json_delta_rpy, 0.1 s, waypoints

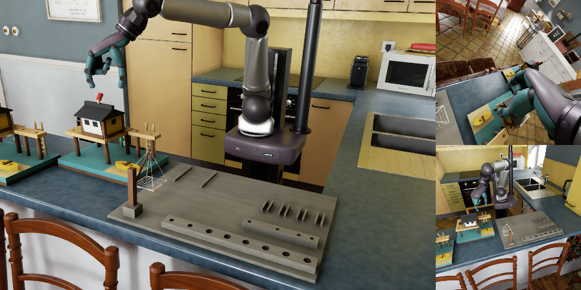R 590 -258 300, 4 0 -100, 59 -81 2, 39, tips 15 8 125, 15 81 125, 6 44 74, -10 40 66, -21 39 59. Base. Camera 1315 393 496, -85 -37 -36, -41 91 3

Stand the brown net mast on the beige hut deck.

{"arm": {"position": {"x": 33.2, "y": 46.9, "z": -24.7}, "rotation": {"roll": 0.4, "pitch": -0.1, "yaw": -10.5}, "grip": 0.26, "thumb": {"thumb_x": 0.0, "thumb_y": 10.0, "thumb_z": 0.0}, "index": {"index_x": 0.0, "index_y": -12.0, "index_z": 0.0}, "middle": {"middle_x": 0.1, "middle_y": -0.4, "middle_z": 0.7}, "ring": {"ring_x": 0.0, "ring_y": 0.0, "ring_z": -0.1}, "little": {"little_x": 0.3, "little_y": 0.2, "little_z": -0.9}}, "base": {"forward": -0.2, "left": 0.0, "turn_left": 0.0}}
